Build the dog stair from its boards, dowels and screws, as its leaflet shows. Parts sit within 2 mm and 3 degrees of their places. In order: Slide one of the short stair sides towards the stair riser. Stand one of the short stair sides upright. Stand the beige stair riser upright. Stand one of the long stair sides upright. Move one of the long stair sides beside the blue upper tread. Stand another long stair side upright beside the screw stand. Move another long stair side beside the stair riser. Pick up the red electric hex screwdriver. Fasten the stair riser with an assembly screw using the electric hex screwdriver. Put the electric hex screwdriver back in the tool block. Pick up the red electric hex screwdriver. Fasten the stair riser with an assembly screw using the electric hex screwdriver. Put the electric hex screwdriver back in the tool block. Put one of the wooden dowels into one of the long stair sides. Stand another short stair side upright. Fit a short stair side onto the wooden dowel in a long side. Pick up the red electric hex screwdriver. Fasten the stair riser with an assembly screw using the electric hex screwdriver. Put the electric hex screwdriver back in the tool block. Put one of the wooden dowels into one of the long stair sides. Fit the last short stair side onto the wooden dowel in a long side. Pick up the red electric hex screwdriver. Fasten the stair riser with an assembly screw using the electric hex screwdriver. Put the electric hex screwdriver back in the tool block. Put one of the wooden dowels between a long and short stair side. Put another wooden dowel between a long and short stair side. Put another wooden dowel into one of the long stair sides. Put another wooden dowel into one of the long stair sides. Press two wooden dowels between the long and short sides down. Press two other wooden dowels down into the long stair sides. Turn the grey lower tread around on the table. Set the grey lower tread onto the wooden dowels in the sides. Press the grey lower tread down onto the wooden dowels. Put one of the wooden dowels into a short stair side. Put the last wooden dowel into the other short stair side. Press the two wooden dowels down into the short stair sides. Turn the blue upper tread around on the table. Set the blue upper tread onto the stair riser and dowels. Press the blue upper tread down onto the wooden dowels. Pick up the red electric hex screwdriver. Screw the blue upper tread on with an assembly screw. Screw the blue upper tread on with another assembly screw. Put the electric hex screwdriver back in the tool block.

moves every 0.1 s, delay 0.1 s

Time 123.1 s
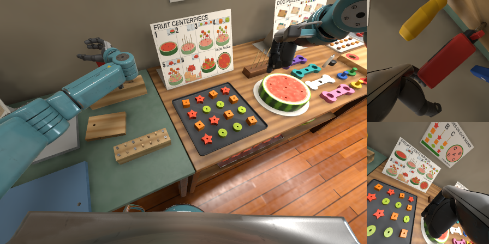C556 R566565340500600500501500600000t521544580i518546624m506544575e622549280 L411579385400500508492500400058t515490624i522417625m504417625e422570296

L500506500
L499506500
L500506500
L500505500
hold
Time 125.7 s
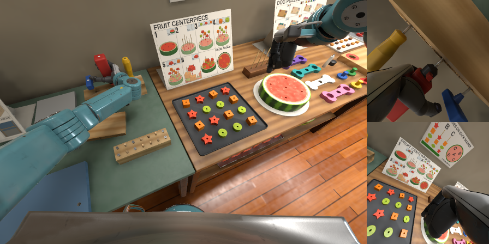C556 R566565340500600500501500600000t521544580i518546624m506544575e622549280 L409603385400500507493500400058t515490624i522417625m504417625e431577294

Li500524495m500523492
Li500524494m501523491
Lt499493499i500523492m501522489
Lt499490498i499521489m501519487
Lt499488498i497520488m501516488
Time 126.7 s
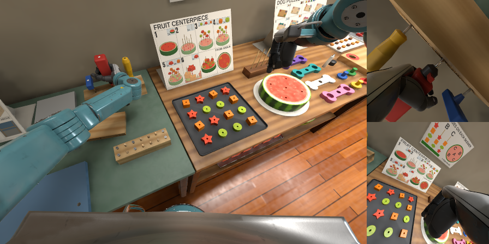C556 R566565340500600500501500600000t521544580i518546624m506544575e622549280 L409603385400500507493501400000t514473624i520461611m505462605e432577294

Lt500485500i499507491m500507488
Lt500483499i499508490m500511483
Lt499481498i499506492m500509484
Li500505496m500507483
Lt498477496i500504498m501507481
Lt498477496m501507481
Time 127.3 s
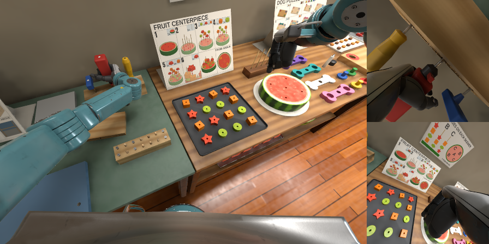C556 R566565340500600500501500600000t521544580i518546624m506544575e622549280 L409603385400500507493501400000t513477625i520462605m505469592e432577294

Lt498477496i499504498m501506481
hold
hold
hold
hold
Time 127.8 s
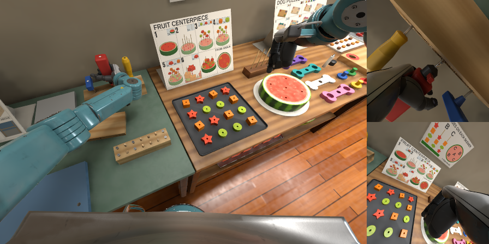C556 R566565340500600500501500600000t521544580i518546624m506544575e622549280 L409604385400500507493501400000t512476625i520461607m506468589e432577294

hold
L498491499e491495501
L498481499e485493502
L499469500
L499464500
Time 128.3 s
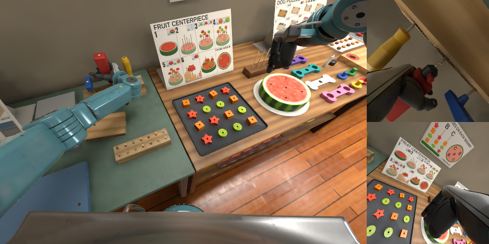C556 R566565340500600500501500600000t521544580i518546624m506544575e622549280 L409601385400500507493501400000t511476625i520461607m506468589e429575294

L499459500
L499457500
L499456500
L500456500
L501456500
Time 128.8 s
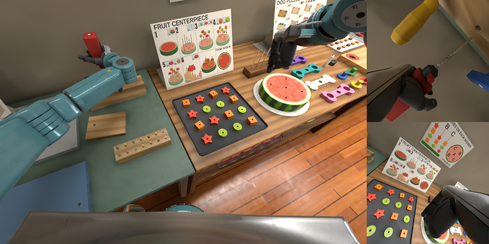C556 R566565340500600500501500600000t521544580i518546624m506544575e622549280 L409578385400500508492500400000t511476625i520461607m506468588e420569296

L500457500
L500460500e494482506
L500463500
L500470500
L500476500
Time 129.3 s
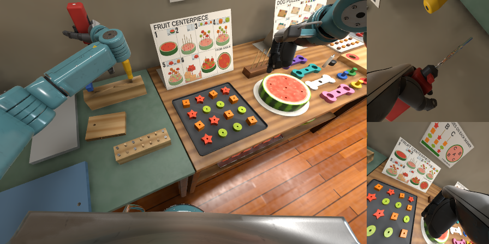C556 R566565340500600500501500600000t521544580i518546624m506544575e622549280 L409560385400499508492500400000t511476625i520461607m506468588e417562298

L500486500
hold
hold
L501499500500500499500
B495496504
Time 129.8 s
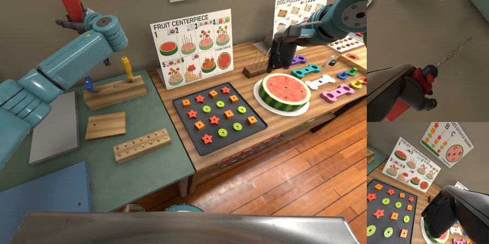C556 R566565340500600500501500600000t521544580i518546624m506544575e622549280 L409553385400500507493500400000t511476625i520461607m506468588e417559298

B487487512
B478477520
L502497497 B471468527
B465462532
B461457536
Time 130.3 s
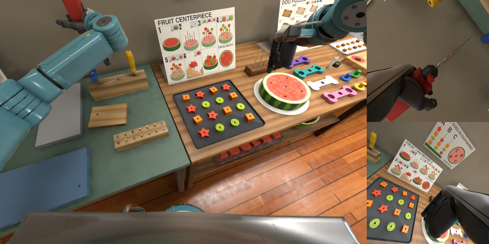C556 R566565340500600500501500600000t521544580i518546624m506544575e621549281 L409553385400500507493500400000t511476625i520461607m506468588e416559301

B459454539
B458453539
B460455538
B463459535
B468465530
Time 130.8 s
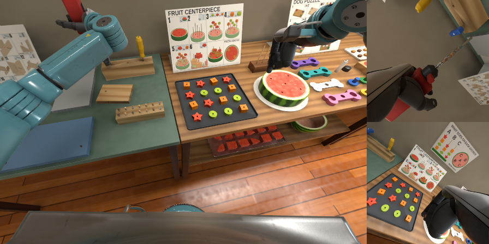C556 R566565340500600500501500600000t521544580i518546624m506544575e621549280 L409553385400500508492500400000t511476625i520461607m506468588e416559299

B475473524
B483482516
B491491508
hold
hold
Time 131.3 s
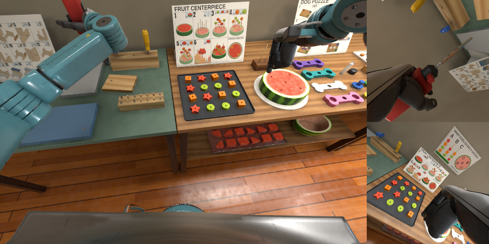C556 R566565340500600500501500600000t521544580i518546624m506544575e622549280 L409553385400500507493500400000t511476625i520461607m506468588e417559298

hold
hold
hold
hold
hold
R492507506500497500500 L512503498500503499500
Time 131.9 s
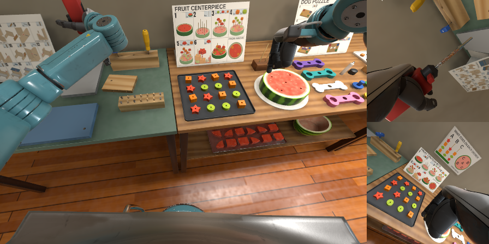C556 R566565340500600500501500600000t521544580i518546624m506544575e622549280 L409554385400500507493500400000t511476625i520461607m506468588e417559298

R484515513500494500500 L524506496500507499500
R476523519500491500500 L535510494500510499500
R473526522500490500500 L539512493500511499500
R469529524500489500500 L543513493501512499500
R468529525501488500500 L545514493501512498500
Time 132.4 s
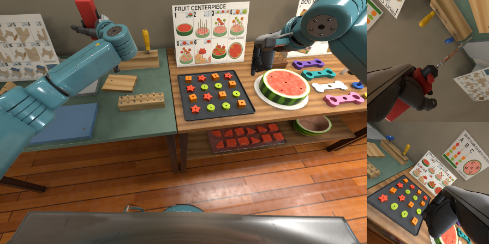C556 R557573347500600499490501599000t521544580i518546624m506544575e616553285 L422557384402501520480500402000t511476625i520461607m506468588e418563297

R467530526501488500500 L546514493500513498500e509509499
R468530526501488500500 L547514493500513499500e509508499
R467530526501488501500 L546514492500513499500e510509499
R467530526501488501500 L546515492500513498500e512510499
R467531526501488501500 L544516493500513498500
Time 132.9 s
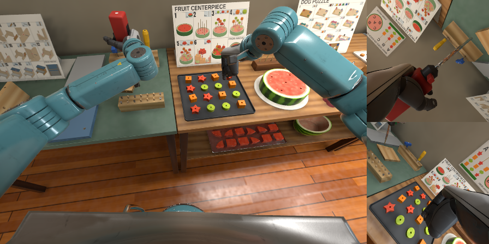C556 R541589360500600499469501595000t521544580i518546624m506544575e602560293 L446565381409502542458502409000t511476625i520461607m506468588e423569296

R468530526501488500500 L541519494500512499500
R469530525501488500500 L534524495500510499500
R470527525501488500500 L527528496500508499500
R473524522501490500500 L515531497
R477520518501492501500 L507529499500502499500
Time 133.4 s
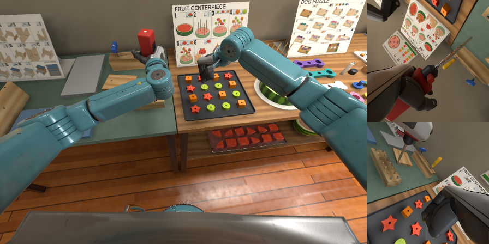C556 R523606375501600499447501585000t521544580i518546624m506544575e580563300 L467578379420503560440503420000t511476625i520461607m506468588e430577294

R482516514501493501500 L501525500
R487512511501495500500 L500519499e501504498
R492506507501497500500 L500510499
L500503500
hold
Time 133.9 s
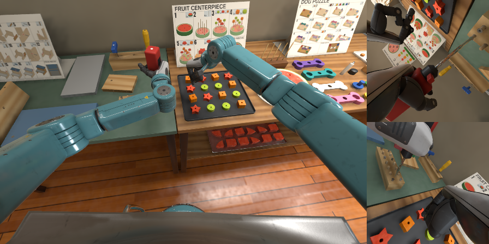C556 R515612380500600499440501580000t521544580i518546624m506544575e570563302 L468588378420503560440503420000t511476625i520461607m506468588e431579293

hold
hold
L499504499499500499500
L499509498
hold
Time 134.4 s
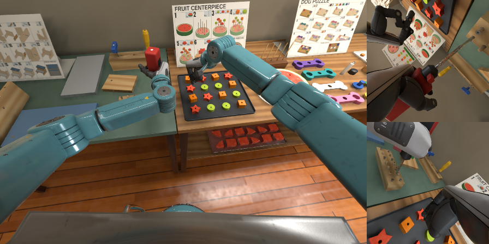C556 R515612380500600500440500580000t521544580i518546624m506544575e570563302 L468589378420504560440503420000t511476625i520461607m506468588e431579292

L500503499
hold
hold
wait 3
L501499500
hold
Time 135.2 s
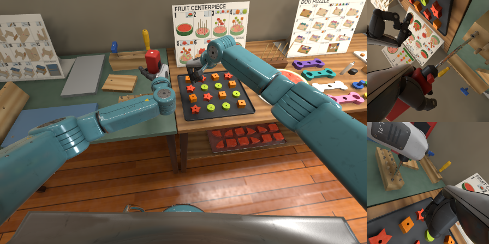C556 R515612380500600500440500580000t521544580i518546624m506544575e570563302 L468591378420504560440503420000t511476625i520461607m506468588e431580292

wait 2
L500500500
L500501500
L500502500
L500502500
L500502500
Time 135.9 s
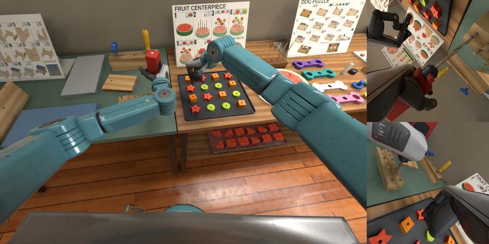C556 R515612380500600500440500580000t521544580i518546624m506544575e570563302 L468592378420504560440503420000t511476625i520461607m506468588e431580292

L501502500
L501503500
R500501500 L500504500
R500501500
hold
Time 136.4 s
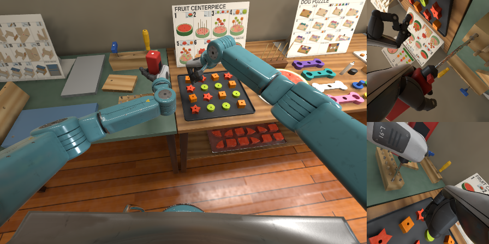C556 R515612380500600500440500580000t521544580i518546624m506544575e570563302 L468592379420504560440503420000t510476625i520461607m506468588e432580292

hold
hold
hold
hold
L500499500
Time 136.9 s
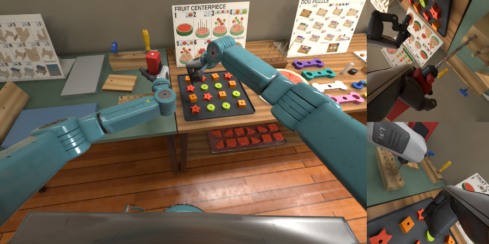C556 R515612380500600500440500580000t521544580i518546624m506544575e570563302 L468593378420505560440503420000t510476625i520461607m506468588e432581292

L500497500
L500494500
L500490500
L500488500
L500486500
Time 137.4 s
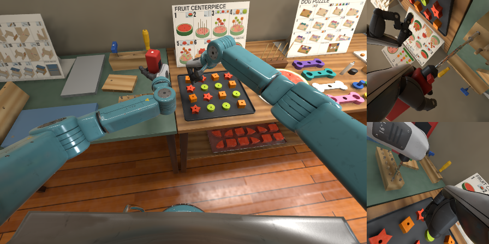C556 R515612380500600500440500580000t521544580i518546624m506544575e570563302 L468590378420504560440503420000t510476625i520461607m506468588e431580292

L500484500
L500481500
L500480500
L500481500
L500483500
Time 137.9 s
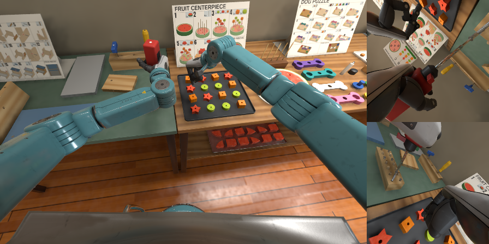C556 R515612380500600500440500580000t521544580i518546624m506544575e570563302 L468581378420504560440503420000t510476625i520461607m506468588e430577294

L500486500
L500490500
hold
hold
hold
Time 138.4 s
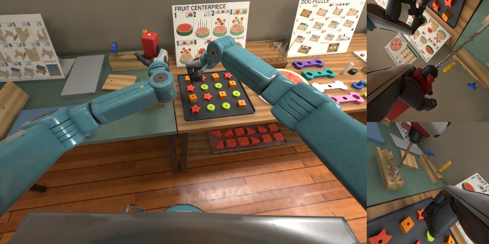C556 R515612380500600500440500580000t521544580i518546624m506544575e570563302 L468577378420504560440503420000t510476625i520461607m506468588e430576295

R509491493500504500500 L493491499500501499500
R519482485500507500500 L484481498500502499500e480490500
R528475478500510500500 L477473498500503499500e472486500
R531471474500512500500 L474470498499503500500e471485498
R534468472500513500500 L471467499499503500500e470484496
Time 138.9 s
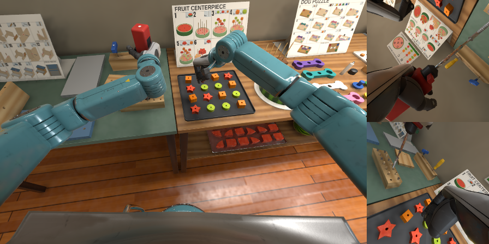C556 R524605374500600500449500586000t521544580i518546624m506544575e581564300 L461569378422504563437504422000t510476625i520461607m506468588e423573294

R536467471499513500500 L470464499500503499500e469482495
R537467471499513500500e539489486 L469464498500503499500
R536466471499513500500 L468464498500503499500
R536466471499514500500 L468463498500503499500
R536466471499514500500 L469464498500503500500
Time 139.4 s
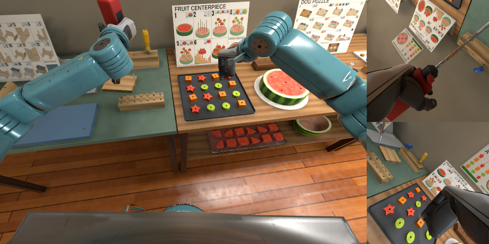C556 R542588359500600501470499595000t521544580i518546624m506544575e603560292 L445551377426504567433504426000t510476625i520461607m506468588e407564291

R536466472499513500500 L470465498500503500500
R536467472499513500500 L471467498
R533470474499512500500 L474469499499502499500
R529473477499511500500 L477473499499503499500
R524477481499509499500 L481478499
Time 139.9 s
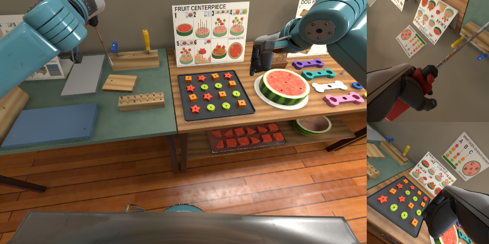C556 R560571345500600501493499600000t521544580i518546624m506544575e617553284 L431534376429505571429504429000t510476625i520461607m506468588e394554285

R518482485499507499500 L485483499500501499500
R510490492 L491490499500501500500
R504496498
hold
hold
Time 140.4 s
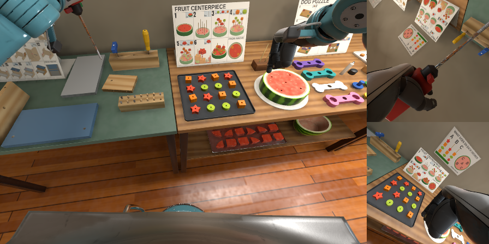C556 R566565340500600500501500600000t521544580i518546624m506544575e622550280 L425528376431504572428504431000t510476625i520461607m506468588e390550282

L501499500
B500501500
B500505500
B500510501
B499514502
B498519502
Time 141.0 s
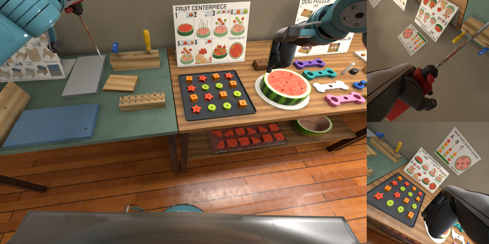C556 R566565340500600500501500600000t521544580i518546624m506544575e621550280 L426528376431504572428504431000t510476625i520461607m506468588e390550282

B498524502
B498529502
B497533503
B497538504
B497542504
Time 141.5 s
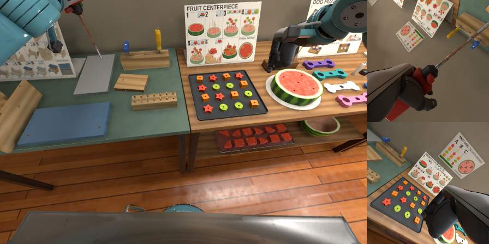C556 R566565340500600500501500600000t521544580i518546624m506544575e621549280 L426528376431504572428504431000t510476625i520461607m506468588e390550282

B496545504
B496549505
B496553505
B495556505
B495559506
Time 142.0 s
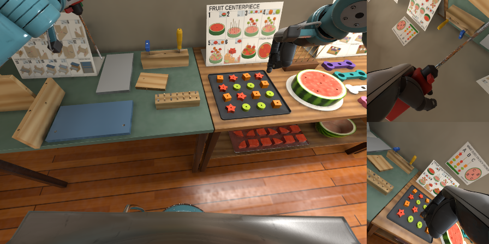C556 R566565340500600500501500600000t521544580i518546624m506544575e621550280 L426528376431504572428504431000t510476625i520461607m506468588e390550282

B495562506
B495565506
B494567506
B494569507
B494571507
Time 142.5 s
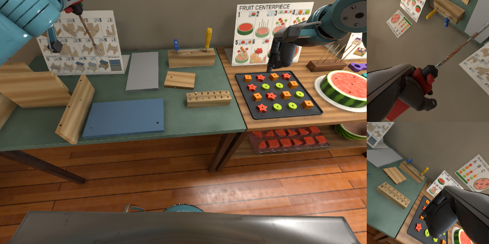C556 R566565340500600500501500600000t521544580i518546624m506544575e621549280 L426528376431504572428504431000t510476625i520461607m506468588e390550282

B494572507
B494573507
B494574507
B494574507
B494574507
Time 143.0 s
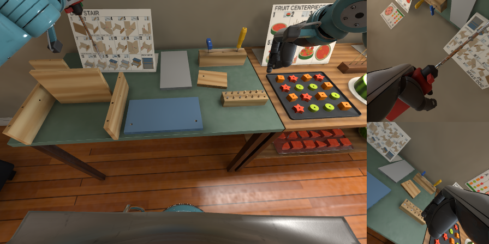C556 R566565340500600500501500600000t521544580i518546624m506544575e621550280 L426528376431504572428504431000t510476625i520461607m506468588e390550282

B494574507
B494573507
B494572507
B494571506
B494570506
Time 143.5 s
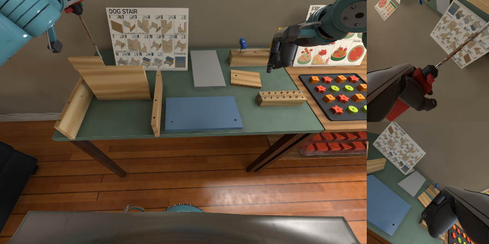C556 R566565340501600500501500600000t521544580i518546624m506544575e622550280 L426528376431504572428504431000t510476625i520461607m506468588e390550282

B494568507
B495566507
B495563506
B495560505
B495557505
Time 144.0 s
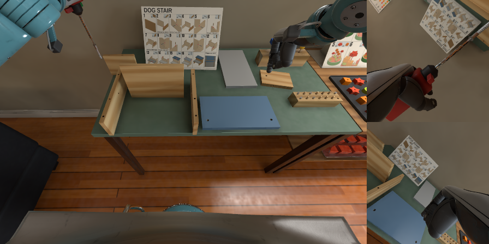C556 R566565340501600500501500600000t521544580i518546624m506544575e622549280 L426528376431504572428504431000t510476625i520461607m506468588e390550282

B496554505
B496550505
B496546505
B496543504
R501500499 B497539503
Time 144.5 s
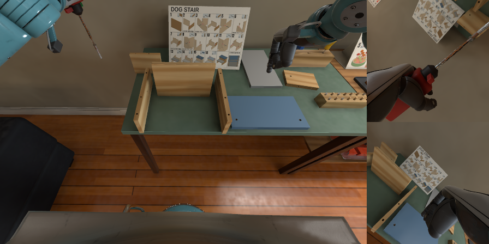C556 R566565340501600500501500600000t521544580i518546624m506544575e622549280 L426528376431504572428504431000t510476625i520461607m506468588e390550282

B498534503
B498530503
B498525503
B498520502
B499516501
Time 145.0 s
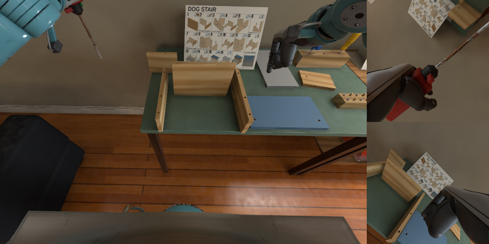C556 R566565340501600500501500600000t521544580i518546624m506544575e622550280 L426528376431504572428504431000t510476625i520461607m506468588e390550282

B499511501
B499506501
hold
hold
hold
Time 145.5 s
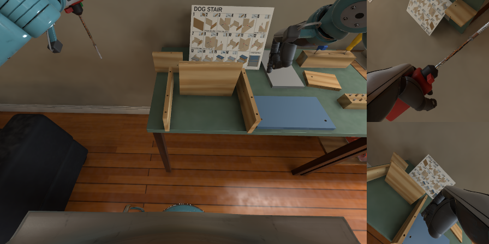C556 R566565340501600500501500600000t521544580i518546624m506544575e622550280 L426528376431504572428504431000t510476625i520461607m506468588e390550282

hold
hold
hold
hold
Rt500500501i499504501
Rt500500513i498517504m500500509
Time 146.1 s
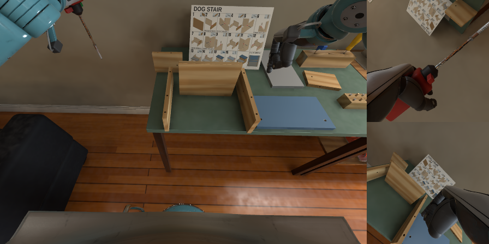C556 R566565340500600500501500600000t521544580i518546624m506544575e621550280 L426528376431504572428504431000t510476625i520461607m506468588e390550282

Rt497485536i497537505m499511532
Rt495458542i500548502m498540547
Rt495447528i505544497m499553539
Rt498461509i505528495m499548518
Rt499480499i504514497m500528503
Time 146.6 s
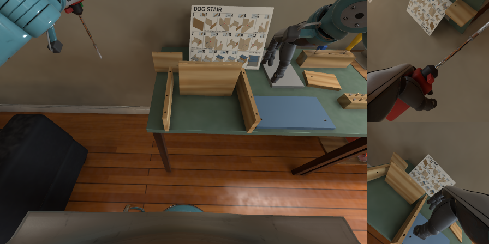C556 R566565340501600500501500600085t515496625i519599626m504593626e621550280 L426528376431504572428504431000t510476625i520461607m506468588e390550282

Rt500492498m500513499
Rm500506499
hold
R500500500t500505501i500496501m500499500 L500500500
R495504508t500511501i500488501m500492500 L504507502499500498500
